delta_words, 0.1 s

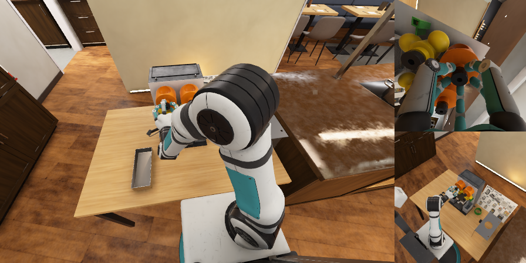R -150 495 546, -16 0 99, 48 -87 8, 41, tips 0 -28 146, 26 -9 147, 17 23 146, -16 23 146, -27 -9 146. Base. Head -9 52. Camera 823, 0 78 62, 100 0 0

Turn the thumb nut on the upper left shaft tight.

R right 0 tipaway 0 close 7t500504500i495502500m498497500r503496500l503501500 B500500500
